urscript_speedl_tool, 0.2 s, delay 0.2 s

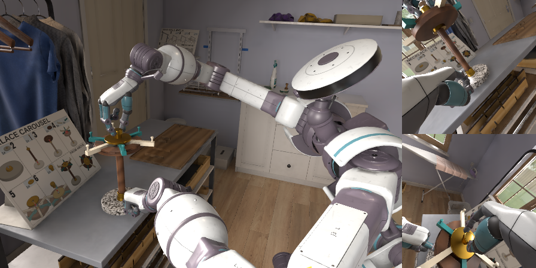R -264 355 906, -1 100 -1, -85 -1 -52, 6, tips 8 39 154, 34 76 155, 9 55 88. L -194 638 799, -20 97 17, 76 26 -60, 0, tips 45 -96 117, 40 -136 150, 8 -50 80. Base. Camera 1469, 1 37 93, 100 -4 0

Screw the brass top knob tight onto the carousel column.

speedl(in_tool([-0.001, -0.002, 0.001, 0.00, 0.00, 0.00]), a=5) # right
rq_move(255) # right
set_thumb([0.012, 0.000, -0.005]) # right
set_index([-0.008, 0.000, -0.001]) # right
set_middle([0.000, 0.000, 0.000]) # right
speedl(in_tool([0.000, 0.000, 0.000, 0.00, 0.00, 0.00]), a=5) # left
rq_move(255) # left
set_thumb([0.000, 0.000, 0.000]) # left
set_index([0.000, 0.000, 0.000]) # left
set_middle([0.000, 0.000, 0.000]) # left
set_base([0.000, 0.000, 0.00])
